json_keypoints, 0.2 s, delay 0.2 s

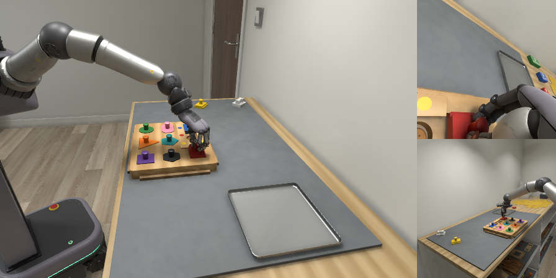R 425 -639 867, -1 4 -100, 28 -96 -4, 11, tips 13 25 105, 20 49 106, 5 49 106, -9 34 55. Base. Camera 8 -1140 1250, 59 65 -48, 75 -66 3
{"arm": {"points": [426.1, -644.7, 986.5, 420.9, -624.3, 867.4, 429.9, -654.4, 866.0], "thumb": [12.5, 25.1, 105.0], "index": [20.3, 49.1, 105.7], "middle": [5.0, 49.2, 105.6], "ring": [-8.5, 34.0, 54.6]}, "base": [0.0, 0.0, 0.000]}

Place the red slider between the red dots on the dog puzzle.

{"arm": {"points": [424.7, -630.2, 977.2, 420.2, -620.2, 856.8, 428.4, -647.8, 857.7], "thumb": [12.6, 27.6, 104.0], "index": [19.9, 47.8, 105.0], "middle": [5.0, 48.5, 104.6], "ring": [-8.5, 33.9, 53.8]}}
